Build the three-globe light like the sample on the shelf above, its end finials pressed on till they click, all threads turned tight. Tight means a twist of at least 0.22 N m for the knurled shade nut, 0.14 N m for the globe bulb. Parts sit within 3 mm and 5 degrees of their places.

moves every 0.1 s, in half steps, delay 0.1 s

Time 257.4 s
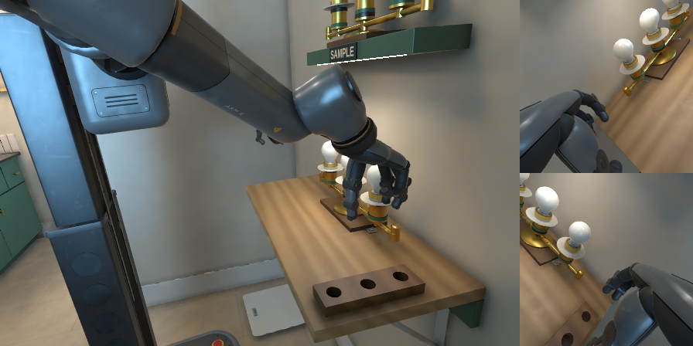C519 R542560362501600501589499546073t517502624i528591625m506591625r487540567e452473304 L505564521500600501401500513038t517491615i527417616m506456575r487460567e403482554

R495522470500486500500e494498500
R498510488e498496499
R499502497497498501500
hold
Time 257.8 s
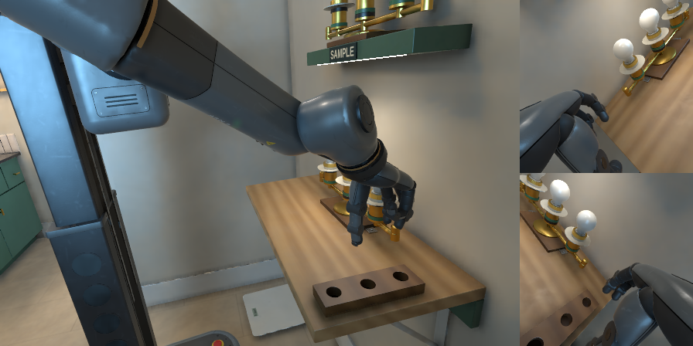C519 R541563356501600501585499553073t517502624i528591625m506591625r487540567e452472304 L505564521500600501401500513038t517491615i527417616m506456575r487460567e403482554

hold
hold
hold
hold
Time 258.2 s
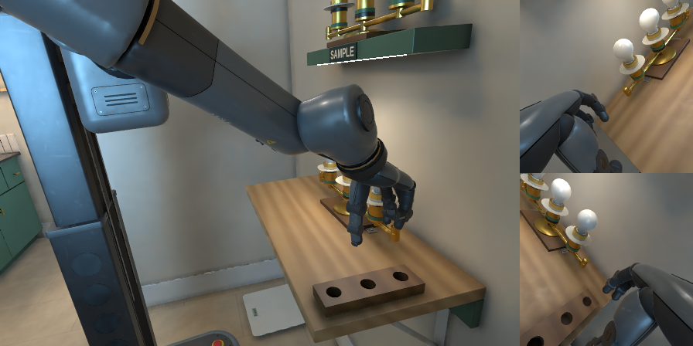C519 R541563356500600500585500553073t517502624i528591625m506591625r487540567e452472304 L505564521500600500401500513038t517491615i527417616m506456575r487460567e403482554

hold
hold
hold
hold
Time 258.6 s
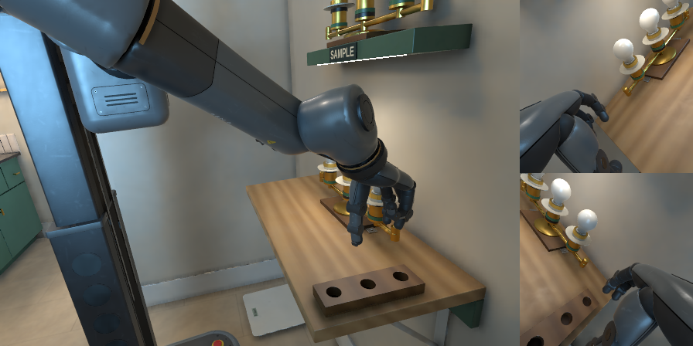C519 R541563356500600500585500553073t517502624i528591625m506591625r487540567e452472304 L505564521500600500401500513038t517491615i527417616m506456575r487460567e403482554

done
